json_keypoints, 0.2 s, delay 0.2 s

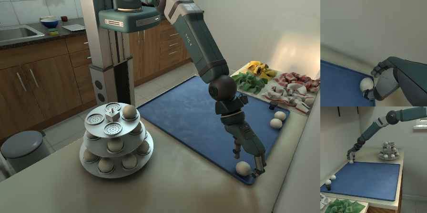R 757 -340 49, 13 4 -99, 82 -56 8, 49, tips 15 15 125, 21 79 126, 4 79 126. Base. Camera 701 -770 494, -40 70 -59, 85 52 3
{"arm": {"points": [741.5, -344.5, 167.5, 728.3, -320.5, 45.7, 785.0, -359.5, 51.4], "thumb": [15.0, 14.7, 125.0], "index": [20.8, 78.6, 125.5], "middle": [4.4, 79.1, 125.6]}, "base": [0.0, 0.0, 0.000]}

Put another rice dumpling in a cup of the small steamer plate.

{"arm": {"points": [742.4, -345.5, 147.8, 736.5, -326.5, 26.7, 778.7, -355.5, 31.0], "thumb": [15.0, 22.5, 125.0], "index": [20.7, 68.7, 125.6], "middle": [4.4, 69.0, 125.6]}}
